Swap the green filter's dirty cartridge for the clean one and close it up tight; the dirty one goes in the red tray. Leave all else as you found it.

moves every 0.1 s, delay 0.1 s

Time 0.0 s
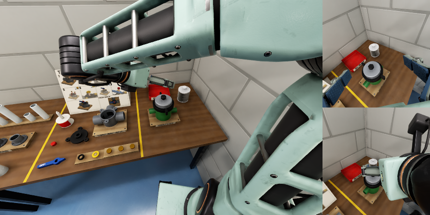C545 R494562350548558566584491446138e539501271

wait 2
R499501502
R498503506500499501500
R497505510501498502500
R497507514501497502500e499500501
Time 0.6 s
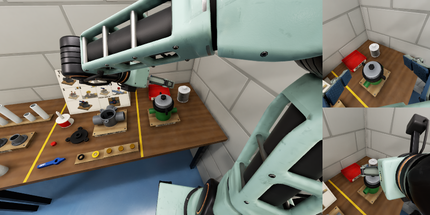C545 R493563351548558566584491447138e539501272

R495508517501496502500e497500500
R494510521501495503500e497500501
R494512524502494503500e497500502
R493512526502494503500e496500501
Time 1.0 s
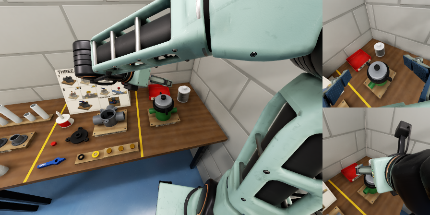C545 R492567359542559569587495451138e538501272

R492512528502493504500e495501500
R492512530502492504500e496500499
R494513531502491504500e496499498
R494513531502490505500e495499497
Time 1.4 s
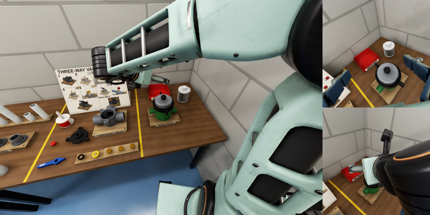C545 R489572371533558574591500459138e536502274

R495512531502489505500e495499497
R495511529502489504500e495499497
R496510528502488504500e495500497
R497509525502488504500e496500496
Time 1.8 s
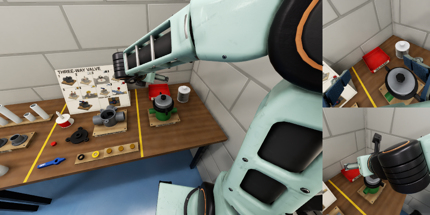C545 R487577384518558580596507473138e534502275

R499508522502488504500e496499496
R500508520501487503500e496499496
R501507516500487503500e496499497
R502506512500488503500e497499497
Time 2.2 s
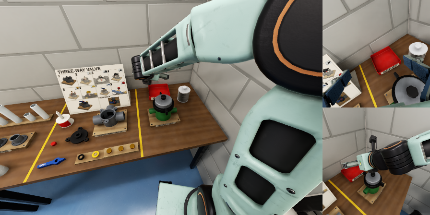C545 R486581395500556583599512491138e532502274

R503505509500488503500e498499497
R504505506499488503500e498500497
R504504503499489503500e498500496
R505503500498490503500e499500497
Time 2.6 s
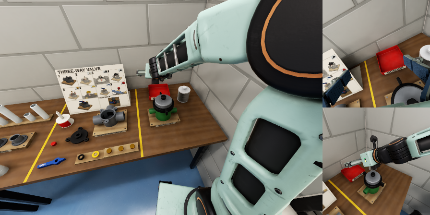C545 R487584399483557581598516509138e531502273

R506503497498490503500e500499497
R506502496498490503500e500499497
R506503493497491502500e499500497
R506502492497493502500e500499497
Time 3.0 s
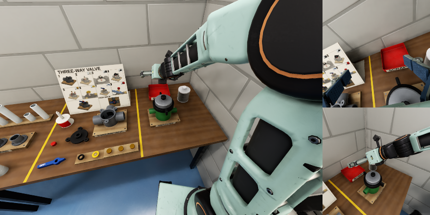C545 R489585398468558575595521524138e530501271

R506501491498493503500e500499497
R505501492498494503500e500500498
R504501492498495502500e500500498
R504501493498495501500e500500498
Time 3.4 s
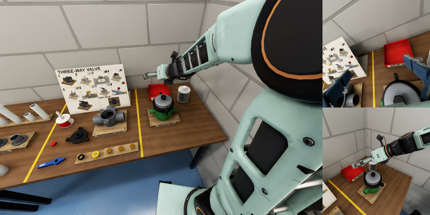C545 R492585394458559569591525533138e530501270

R504500494499496501500e500500499
R503500496499498501500
R501500497499499501500
hold
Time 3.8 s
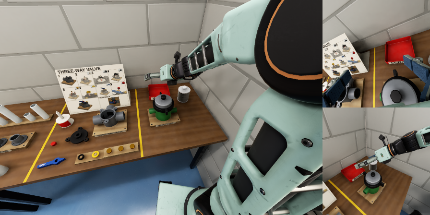C545 R493585392453559566588528538138e531501269

hold
hold
R503501494494499496500
R507503487488500492500
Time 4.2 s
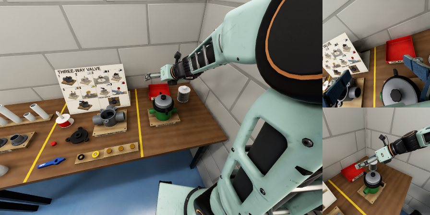C545 R494586391453560565588528538138e531501269

R510504485486501490500
R510506486485501490500
R510509488485501490500
R509512489485501489500
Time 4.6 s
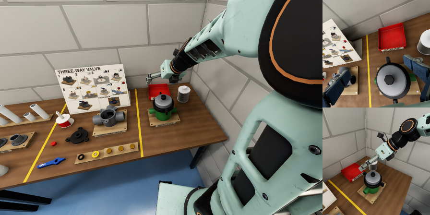C545 R498588385464579550592522532138e530501268

R508515490485501489500
R506516492485501490500
R505517493485501490500
R504517494485501490500
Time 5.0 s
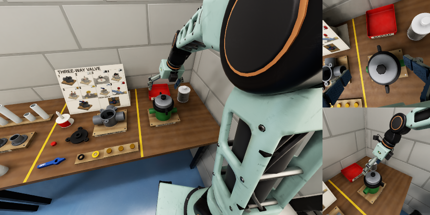C545 R501594381478592531595514526138e525503274

R503517496485501490500
R502518497485500490500
R501518498486500490500
R501516498487501491500
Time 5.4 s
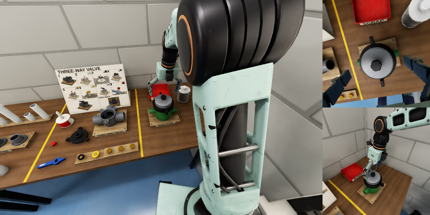C545 R502602379493599510597505523138e516508286

R500510499492501494500
hold
hold
hold
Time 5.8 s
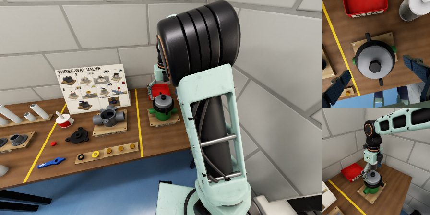C545 R502605379500600500598500522138e510514294

R499508499
R499516498500499500500
R499520498
R499520498
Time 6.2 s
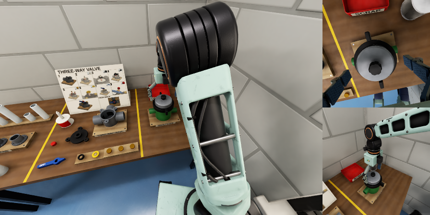C545 R502610378500600500597500523138e510514294

R499521499
R499521500
R500520499
R500516500
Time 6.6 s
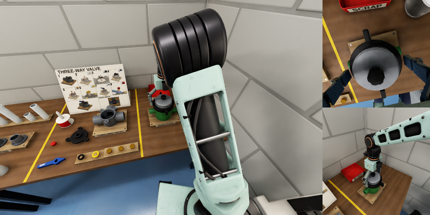C545 R502619378500600500597500523138e508516296

R500510500
hold
hold
R500499500500500500481
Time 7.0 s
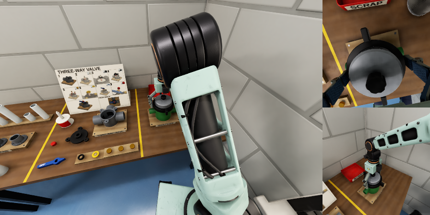C545 R502623378500600500597500523138e508517298

hold
hold
hold
hold
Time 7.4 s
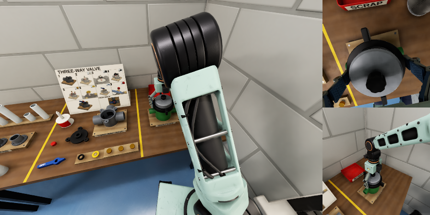C545 R502622378500600500597500523131e508517297

hold
R501500500500477500500
R500500500500454500500
R500500500500444500500
R500500500500443500500
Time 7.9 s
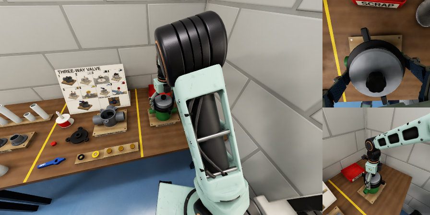C545 R502622378500600500586500552131e510516298

R500500500500445500500
R499500500499446500500
R499500499499446500500
R499500499499446500500
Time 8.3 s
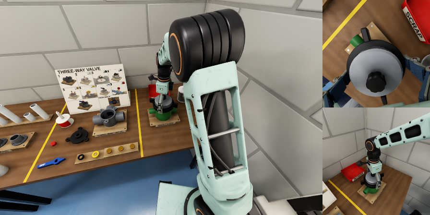C545 R502622378500600500517500598131e515515299

R499500499499446500500
R499500498499446500500
R499500498499446500500
R499500497499446500500
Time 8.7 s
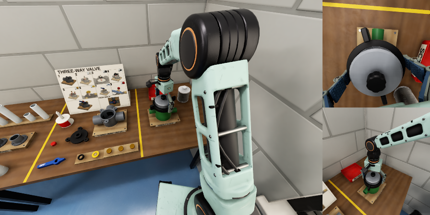C545 R502622378500600501440499580131e520515300

R499500497499446500500
R500500497499446500500
R500500497499446499500
R500500497499446499500
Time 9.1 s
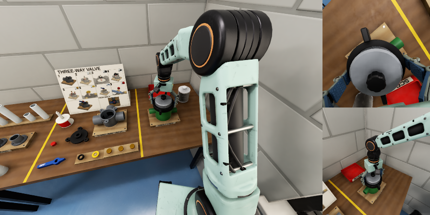C545 R502622378499600501401499510131e525514301

R500500497499446499500
R501500497499446499500
R501500497499446499500
R501501497500446499500
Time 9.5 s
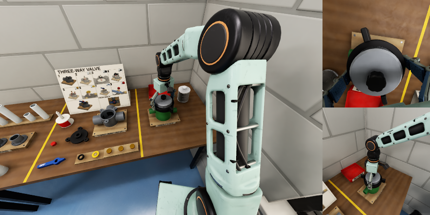C545 R501622378499600501425500434131e530515303

R501501497500446499500
R502501498500446499500
R502501498500446499500
R502501498500447500500
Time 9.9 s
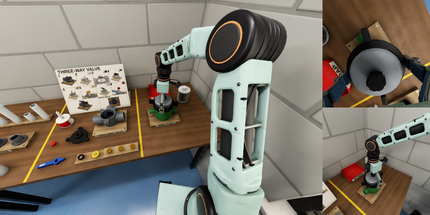C545 R501622378499600500498500400131e535516305

R502501499500446500500
R501501499500446500500
R501501499500447500500
R501501500500446500500
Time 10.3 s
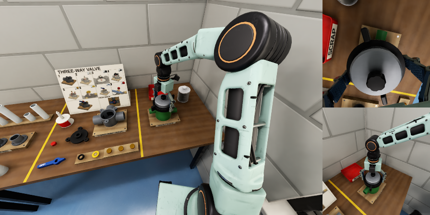C545 R501621378500600500572500431131e540518307

R501501500500446500500
R500501500500449500500
R500501500500460500500
R500501500500472500515
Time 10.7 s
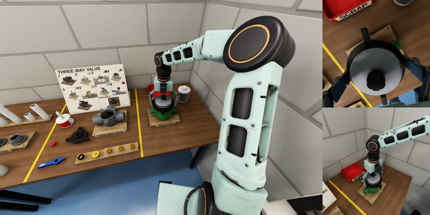C545 R502621378500600500600500504131e546520309

R499501500500486500500
hold
hold
hold
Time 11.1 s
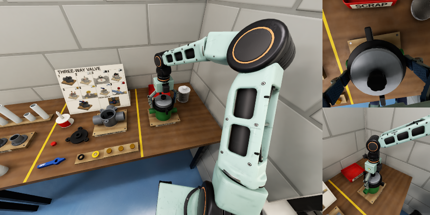C545 R502622378500600500595500530138e548521309

hold
R501482500500508500500
R501467500500518500500
R500474500500533500500
R499493500499547500500
